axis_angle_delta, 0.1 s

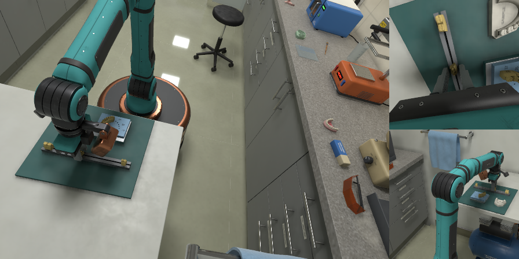R 659 188 38, 0 0 -100, -94 -34 0, 26. Camera 879 528 673, -62 -12 -78, -45 87 22

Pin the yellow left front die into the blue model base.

position: 0.0 0.0 0.0; rotation: -0.02 -0.01 1.00 0.3
